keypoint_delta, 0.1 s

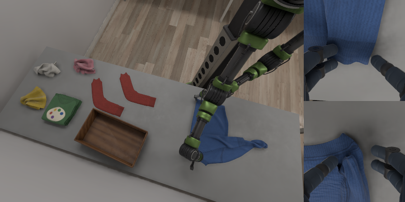R 267 1029 -20, 0 100 0, -96 0 28, 46, tips 0 -32 146, 12 31 147, -12 31 146. L 386 1029 376, 0 100 0, -96 0 28, 47, tips 0 32 145, 12 -32 146, -12 -31 146. Base. Camera 1835, 1 94 34, 100 -1 0

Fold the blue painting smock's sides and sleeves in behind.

R497500501495501502504501500t500500500i500501500m500500500 L497501501496499500505499498t500500500i500501500m500500500 B500500500
